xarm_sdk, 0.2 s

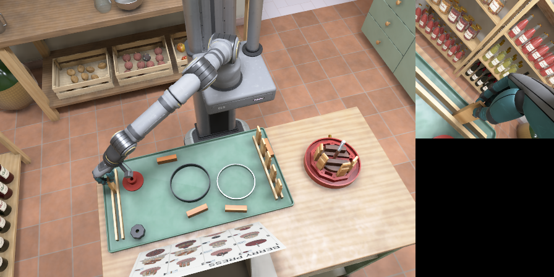R 397 -508 100, 0 0 -100, 1 -100 0, 3, tips 13 33 105, 19 49 106, 4 48 105. Base. Camera 942 -228 1128, -51 8 -85, 24 97 -5
arm.set_servo_cartesian([396.8, -508.1, 100.4, -180.0, -0.1, 0.3])
arm.set_gripper_position(33)
arm.move_thumb(13.5, 32.8, 104.8)
arm.move_index(18.6, 48.8, 105.5)
arm.move_middle(4.1, 48.3, 104.7)
base.move(0.0, 0.0, 0.0)

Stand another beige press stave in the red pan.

arm.set_servo_cartesian([396.7, -508.3, 117.3, -180.0, -0.1, 0.3])
arm.set_gripper_position(0)
arm.move_thumb(10.4, 40.6, 101.3)
arm.move_index(17.9, 41.8, 103.2)
arm.move_middle(4.2, 42.4, 102.0)
base.move(-0.1, -0.2, 0.0)
